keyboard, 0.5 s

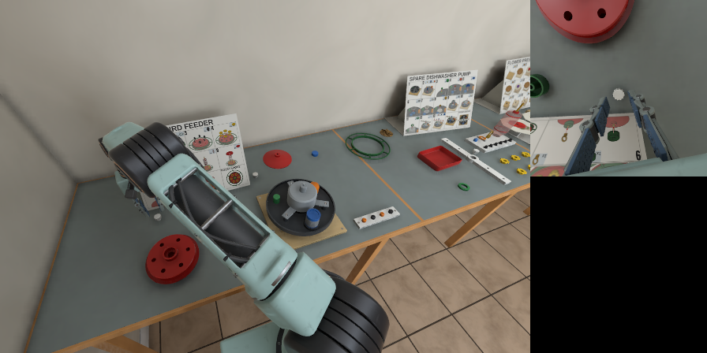R -401 661 495, 0 100 -1, -85 -1 -52, 39. Base. Camera 728, 0 71 70, 100 0 0

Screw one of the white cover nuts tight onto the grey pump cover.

> d1 f35 s1 e8 l1
